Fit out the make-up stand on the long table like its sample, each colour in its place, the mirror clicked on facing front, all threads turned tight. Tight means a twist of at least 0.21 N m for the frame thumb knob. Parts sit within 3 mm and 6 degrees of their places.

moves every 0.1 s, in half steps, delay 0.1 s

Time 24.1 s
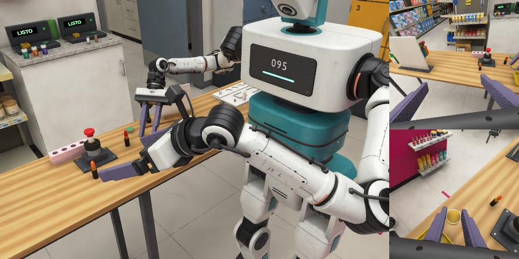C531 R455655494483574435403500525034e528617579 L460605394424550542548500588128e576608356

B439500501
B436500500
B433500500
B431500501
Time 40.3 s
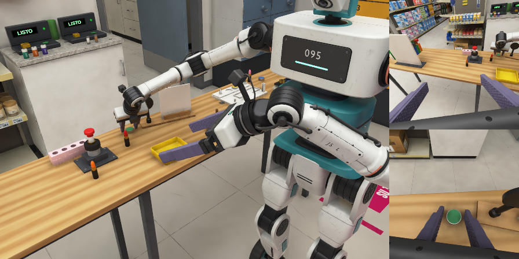C531 R420682558473581552589500546049e500614565 L486605407423550539545500589128e604608372

hold
hold
R501496498500500500495
R501480498
R500462500
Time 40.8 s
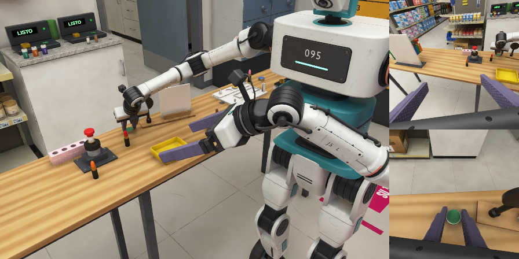C531 R421682558473581552589500546034e499614565 L486605407423550539545500589128e604608372

R499440502
R500424500
R500412500e489458516
R500408500500502500500e489450516
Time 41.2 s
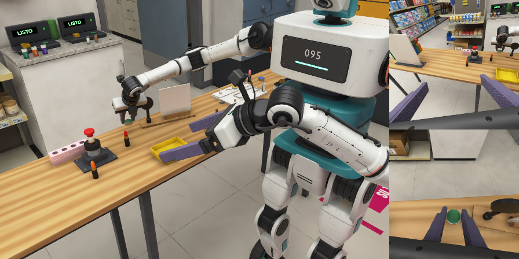C531 R421670558473581552589500546034e499608568 L486605407423550539545500589128e604608372

R500406500
R499408502
R501414502e492464506
R502424501e493466504
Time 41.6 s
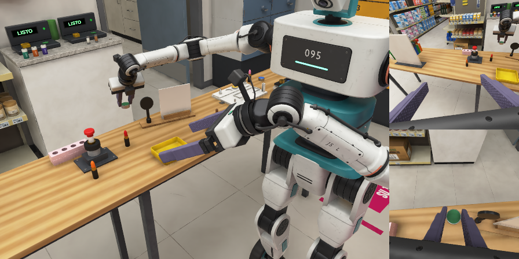C531 R420649558473581552589500545034e497599571 L486605407423550539545500589128e604608372

R500442500
R500462500
R500482500
hold
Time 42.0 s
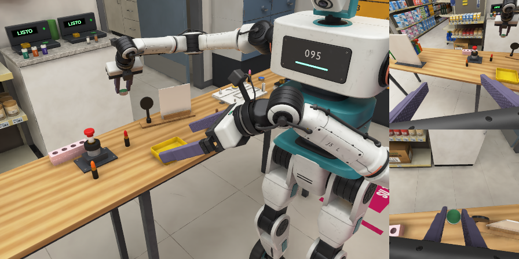C531 R421636558473581552589500545034e495594571 L486605407423550539545500589128e603608372

hold
hold
B498500500
B494500500
B489500500
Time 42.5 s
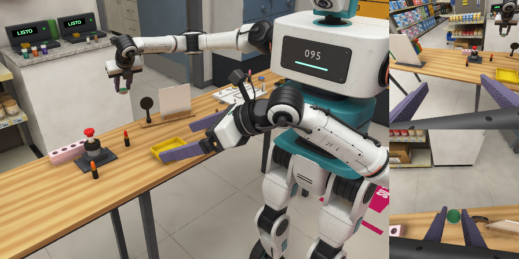C531 R421635558473581553589500545034e495594571 L487605407423550539545500589128e604608372

B482500500
B476500500
B471500500
B465500500
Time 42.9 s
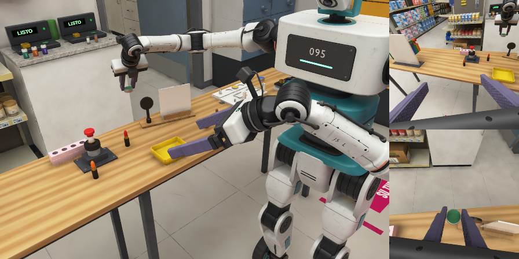C531 R426635563473581553589500545034e501594576 L492605412423550539545500589128e609608377

B460500500
B455500500
B451500500
B447500500
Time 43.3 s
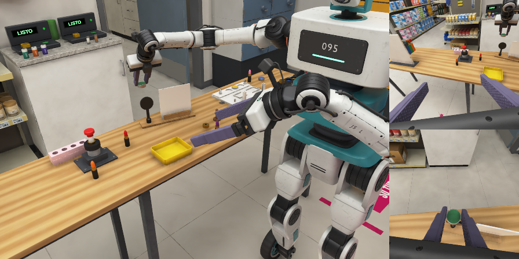C531 R438635573473581553589500545034e514594587 L503605422423550539545500589128e622608388

B443500500
B440500500
B437500500
B434500500
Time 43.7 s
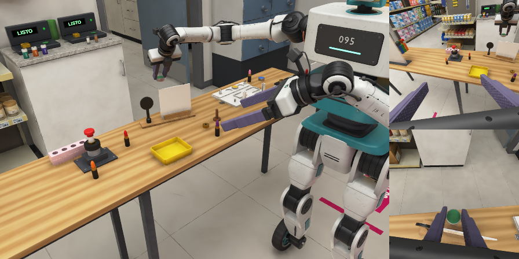C531 R459635591473581553589500545034e533594604 L524605440423550539545500589128e641608405

B431500500
B430500499
B429500499
B429500500
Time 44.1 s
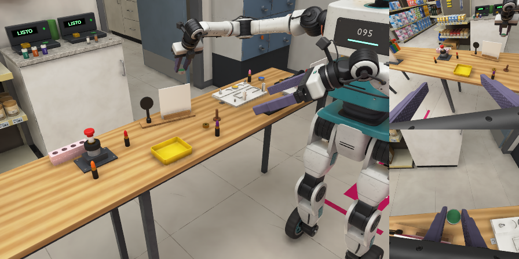C531 R482635612473581553589500545034e556594624 L548605460423550539545500589128e664608425

B429500500
B429500500
B430500500
B432500500
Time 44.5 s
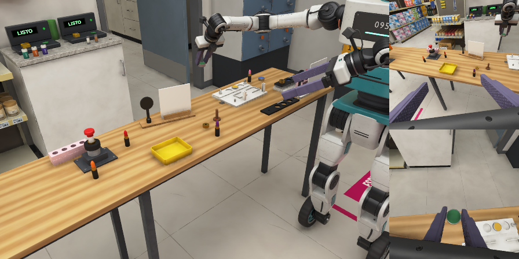C531 R506635633473581553589500545034e581594645 L572605481423550539545500589128e689608446

B434500500
B436500500
B439500500
B442500500
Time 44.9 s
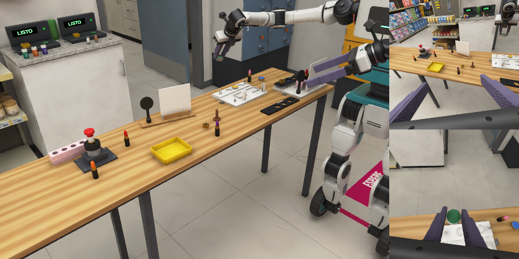C531 R526635650473581552589500545034e603594665 L592605499423550539545500589128e711608466

B446500500
B450500500
B454500500
B459500500
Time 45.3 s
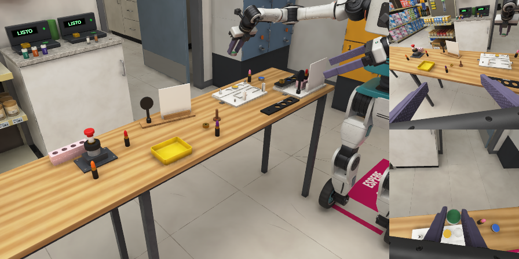C531 R545635667473581552589500545034e622594681 L611605515423550539545500589128e730608482

B465500500
B470500500
B475500500
B481500500
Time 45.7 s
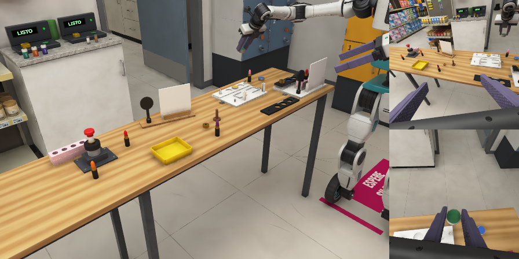C531 R560635680473581552589500545034e634594692 L625605528423550539545500589128e742608493

B487500500
B493500500
hold
hold
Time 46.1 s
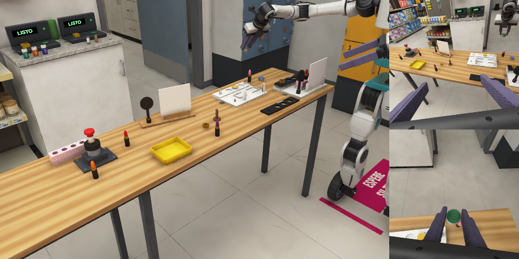C531 R564635684473581552589500545034e639594696 L630605532423550539545500589128e747608497

R497506497500492500500
R495512495500484500500
R494516492500476500500
R491520489500468500500
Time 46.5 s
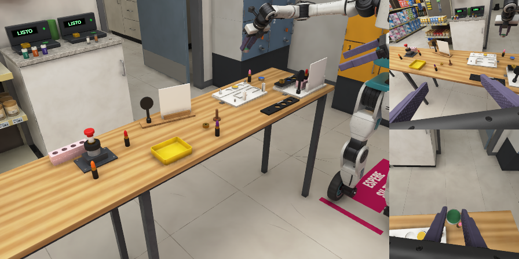C531 R564636683470581551586500551034e640593698 L630605532423550539545500589128e747608497

R492524485498464499500
R492524485498464499500
R490524485500462500500
R490526483500462500500
